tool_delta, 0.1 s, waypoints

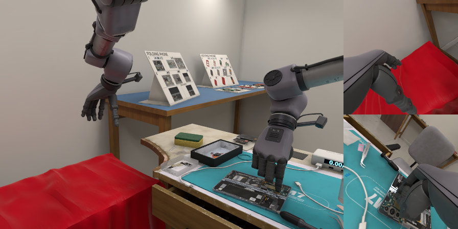R 252 292 521, 0 100 0, -59 0 -81, 0, tips 21 44 80, 20 47 125, 5 43 75, -11 40 66, -27 38 60. L -221 213 806, 0 100 0, 74 0 -67, 96, tips 15 12 123, 26 -105 124, 5 -106 125, -16 -106 122, -40 -102 103. Base. Camera 1077, 0 23 97, 100 -2 0

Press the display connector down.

R496503497500499501500t501501501i500501500m500500500r500500500l500499500 L500500500 B500500500
